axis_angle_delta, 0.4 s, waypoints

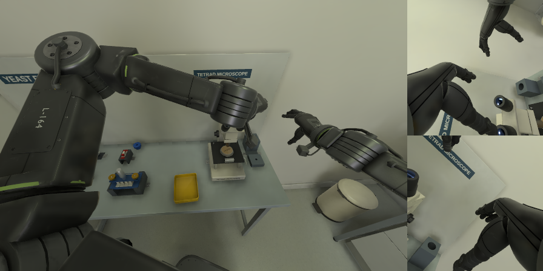R 577 -140 323, 53 22 -82, 77 29 57, 81, tips 12 -10 103, 17 89 104, 3 90 105, -11 90 102, -24 88 86. L 510 6 389, 54 19 -82, -69 66 -30, 81, tips 13 10 103, 20 -88 105, 6 -90 106, -8 -33 55, -18 -33 50. Base. Camera 132 25 637, 69 23 -68, 32 -95 0

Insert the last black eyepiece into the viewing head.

done
